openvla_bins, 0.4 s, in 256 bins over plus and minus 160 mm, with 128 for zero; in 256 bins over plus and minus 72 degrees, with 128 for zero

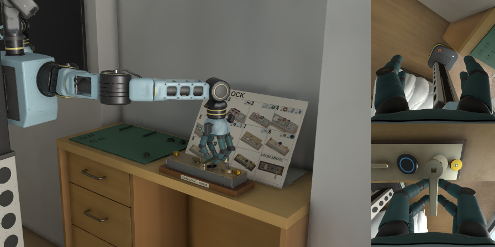R 97 108 1462, 1 96 27, 76 17 -63, 11, tips 19 -13 130, 19 15 131, -19 14 131, -19 -13 130. L -702 -205 2019, 0 96 28, 98 6 -20, 112, tips 19 66 131, 19 -66 131, -19 -66 131, -19 66 131. Base. Camera 613, 0 -96 -27

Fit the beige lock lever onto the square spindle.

133 131 125 127 128 127 1 128 128 128 128 128 128 128 128 128 128 128 128 128 128 128 128 128 128 255 128 128 128 128 128 128 128 128 128 128 128 128 128 128 128
